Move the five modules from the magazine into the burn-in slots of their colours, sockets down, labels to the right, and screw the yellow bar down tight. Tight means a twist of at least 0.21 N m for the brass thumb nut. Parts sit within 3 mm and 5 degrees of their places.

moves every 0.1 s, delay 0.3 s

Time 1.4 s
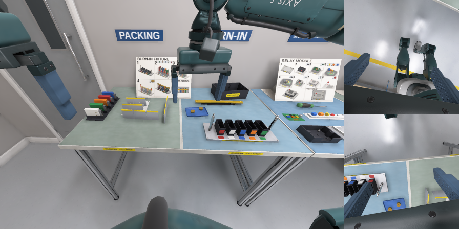C539 R521545319500600500400500491110e591504296 L446531283501600500599499510110e395483229

hold
B501501499
B503504497
B506509493
B509513490
B512517486
B515521483
B518525480
B520528478
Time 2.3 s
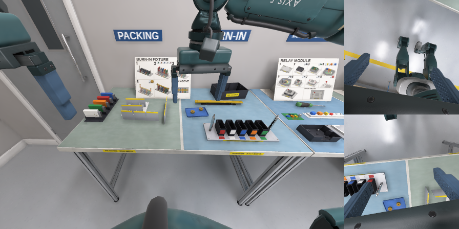C539 R521545319500600500400500491110e591504296 L446531283501600500599499510110e395483229

B522530476
B524532474
B526535472
B527537470
B527537470
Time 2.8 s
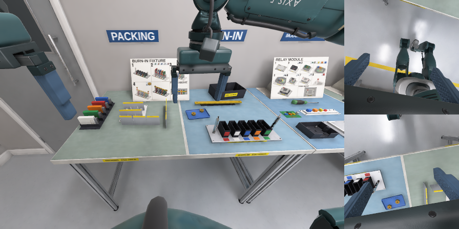C539 R521545319500600500400500491110e591504296 L446531283501600500599499510110e395483229

B527537470
B528537470
B528537470
B527536471
B525535472
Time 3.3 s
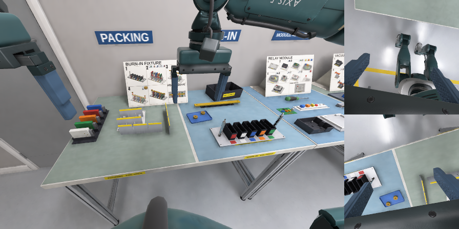C539 R521545319500600500400500491110e591504296 L446531283501600500599499510110e395483229

B523533473
B522530475
B520527478
B518524481
B515521484
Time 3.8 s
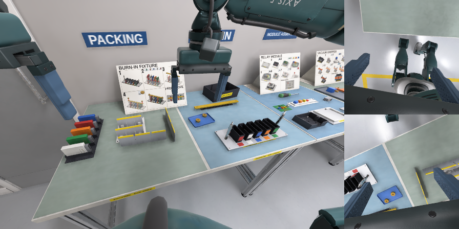C539 R521545319500600500400500491110e591504295 L446531283501600500599499510110e395483229

B512517486
B509513489
B506509493
B503504497
hold
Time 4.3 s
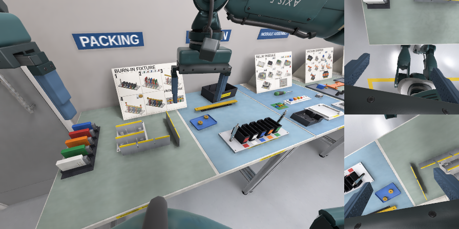C539 R521545319500600500400500491110e591504295 L446531283501600500599499510110e394483230

hold
hold
hold
hold
hold
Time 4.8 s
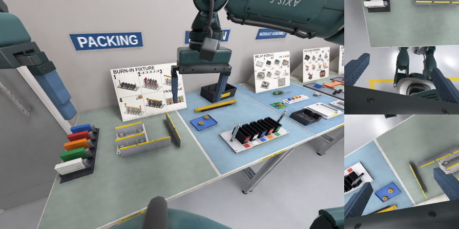C539 R521545319500600500400500491110e591504296 L446531283501600500599499510110e395483229

L498499500500498500500
L494499501501496500500
L490499502502494499500
L486498502502491499500e495504489
L482497503503488499500e495504485
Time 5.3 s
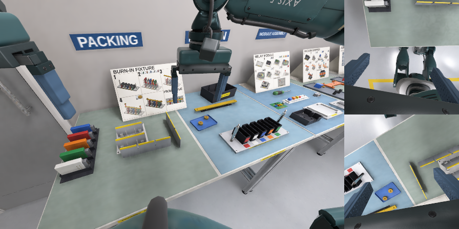C539 R521545319500600500400500491110e591504296 L445531283501600500599499512110e395483229

L479497503504486498500e493506484
L475498502504484498500e491509482
L471499501503482497500e490512481
L470500500503481496500e489514480
L468501499503479496500e488517479
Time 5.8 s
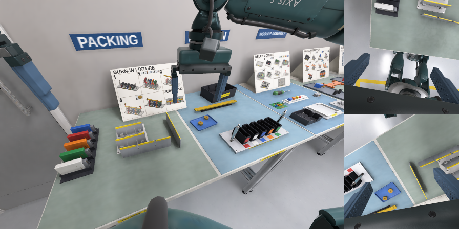C539 R521545319500600500400500491110e591504296 L436530285503600506595495532110e392485222

L466504498503478495500e487520479
L466507498503477493500e487522480
L466510498502477492500e487524481
L468513497501477492500
L470516497500477492500
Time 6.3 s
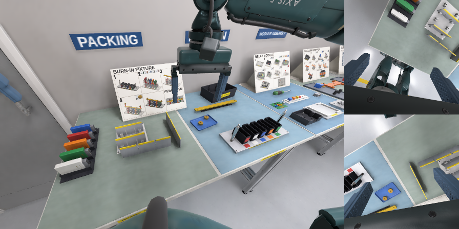C539 R521545319500600500400500491110e591504296 L421531284508599512578487561110e385494212

L473520499499478491500
L477524500498479490500e487533494
L481526502497480490500e487535498
L486528504496482491500e489533503
L491529507495484491500e490531507
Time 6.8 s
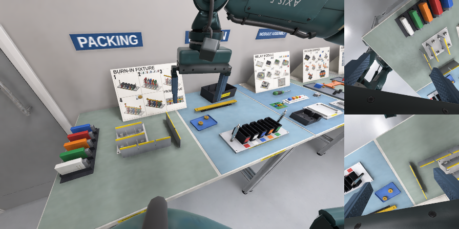C539 R521545319500600500400500491110e591504296 L403540283518596519538475589110e378509204

L497529510494485492500e490531512
L501529512493487493500e491528517
L505529513493488495500e492527520
L508526514493489497500e494522522
L511524515493491498500e495516524
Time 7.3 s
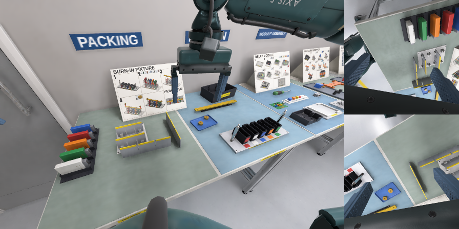C539 R521545319500600500400500491110e591504296 L399556287529594517505480598110e372527206

L512522516492492499500
L512519516493493501500
L512517515494493503500e499509527
Re501498500 L512515514494494505500e500501524
Re501499499 L511513513495494506500e501496524
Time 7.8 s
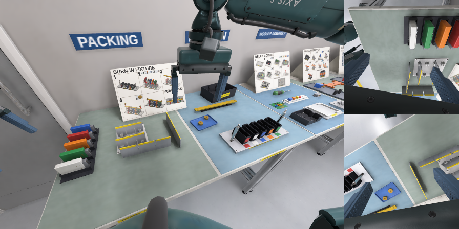C539 R521545319500600500400500491110e591504296 L404569295530595509487494599110e369538218

Re500500498 L510510513495494507500e502495524
L508508512496495507500e504494523
L506507509497495507500e503494517
L504505508498495507500e503493515
L503503507498496507500e503492514
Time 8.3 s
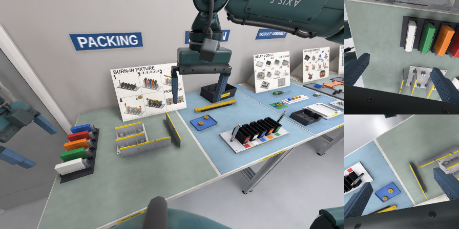C539 R521545319500600500400500491110e591503295 L409575301520598503477502597110e369539232

L501502507499496507500e503492512
L500502506499496506500e503491510
L500502504499497505500
L500501503500498504500
L500501502500499503500
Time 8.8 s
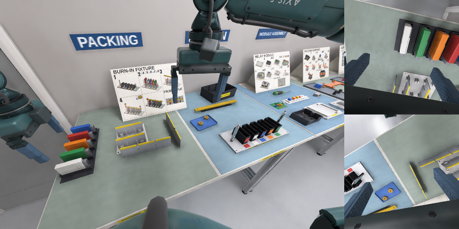C539 R521545319500600500400500491110e591503295 L411577306505600500468501595110e371535240

hold
hold
hold
R510500501 L500511500500500500460
R522500502 L500524500500500500460
